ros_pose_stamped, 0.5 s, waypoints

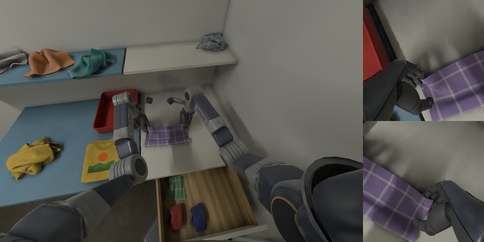R 556 -105 798, -51 15 -84, 86 1 -52, 36, tips 15 21 124, 21 72 126, 4 72 125, -13 73 121, -27 74 110. L 574 97 797, -50 -21 -84, -86 0 51, 37, tips 15 -21 124, 21 -72 125, 4 -73 125, -12 -73 122, -28 -75 109. Base. Head -10 52. Camera 113 -18 1440, 60 -10 -79, -17 -98 0
right_pose: {position: {x: 0.5562, y: -0.1046, z: 0.7978}, orientation: {x: -0.691, y: -0.667, z: 0.137, w: 0.242}}
right_gripper: {position: 0.0361}
right_thumb: {thumb_x: 0.0151, thumb_y: 0.0212, thumb_z: 0.1243}
right_index: {index_x: 0.0209, index_y: 0.0723, index_z: 0.1256}
right_middle: {middle_x: 0.0039, middle_y: 0.0722, middle_z: 0.1252}
right_ring: {ring_x: -0.0127, ring_y: 0.0728, ring_z: 0.1214}
right_little: {little_x: -0.0274, little_y: 0.0744, little_z: 0.1096}
left_pose: {position: {x: 0.5740, y: 0.0969, z: 0.7968}, orientation: {x: 0.698, y: -0.658, z: -0.116, w: 0.258}}
left_gripper: {position: 0.0366}
left_thumb: {thumb_x: 0.0154, thumb_y: -0.0208, thumb_z: 0.1241}
left_index: {index_x: 0.0212, index_y: -0.0724, index_z: 0.1248}
left_middle: {middle_x: 0.0044, middle_y: -0.0725, middle_z: 0.1249}
left_ring: {ring_x: -0.0125, ring_y: -0.0726, ring_z: 0.1219}
left_little: {little_x: -0.0276, little_y: -0.0746, little_z: 0.1090}
base: {forward: 0.0000, left: 0.0000, turn_left: 0.000}
head: {pan: -0.174, tilt: 0.906}

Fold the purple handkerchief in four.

right_pose: {position: {x: 0.5783, y: -0.1046, z: 0.8137}, orientation: {x: -0.697, y: -0.678, z: 0.103, w: 0.210}}
right_gripper: {position: 0.0362}
right_thumb: {thumb_x: 0.0150, thumb_y: 0.0205, thumb_z: 0.1243}
right_index: {index_x: 0.0210, index_y: 0.0726, index_z: 0.1253}
right_middle: {middle_x: 0.0038, middle_y: 0.0727, middle_z: 0.1251}
right_ring: {ring_x: -0.0127, ring_y: 0.0724, ring_z: 0.1217}
right_little: {little_x: -0.0276, little_y: 0.0740, little_z: 0.1094}
left_pose: {position: {x: 0.5941, y: 0.0976, z: 0.8123}, orientation: {x: 0.702, y: -0.669, z: -0.085, w: 0.230}}
left_gripper: {position: 0.0362}
left_thumb: {thumb_x: 0.0154, thumb_y: -0.0207, thumb_z: 0.1242}
left_index: {index_x: 0.0207, index_y: -0.0724, index_z: 0.1245}
left_middle: {middle_x: 0.0044, middle_y: -0.0727, middle_z: 0.1248}
left_ring: {ring_x: -0.0127, ring_y: -0.0722, ring_z: 0.1219}
left_little: {little_x: -0.0273, little_y: -0.0746, little_z: 0.1093}
